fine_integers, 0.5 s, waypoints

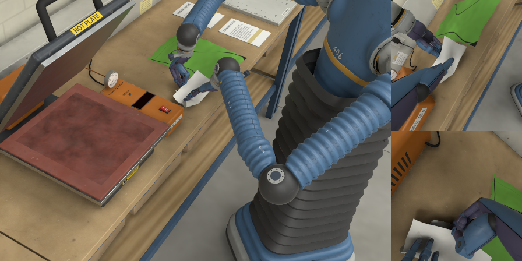R 532 -292 873, -22 50 -84, 34 -77 -54, 0, tips 22 47 90, 15 42 143, 7 34 80, -9 31 71. L 465 -125 890, -11 23 -97, -43 87 26, 31, tips 62 -120 84, 27 -161 111, 4 -172 117, -18 -162 113. Camera 1073 1242 2157, -27 -68 -68, -95 28 11
53198,-29242,87317,-25170,-5325,1504,0,2207,4700,9023,1536,4158,14252,664,3441,8025,-859,3107,7057,46452,-12514,88998,6985,-29773,-3902,3097,6157,-12049,8381,2701,-16060,11082,375,-17232,11690,-1845,-16236,11333

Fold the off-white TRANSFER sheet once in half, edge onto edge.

53171,-29259,87181,-25186,-5317,1518,0,2232,4762,9068,1349,4778,14498,659,3446,8022,-857,3108,7048,45561,-11785,89160,6795,-29671,-4356,3086,6170,-12053,8382,2695,-16088,11063,465,-17160,11791,-1848,-16055,11301
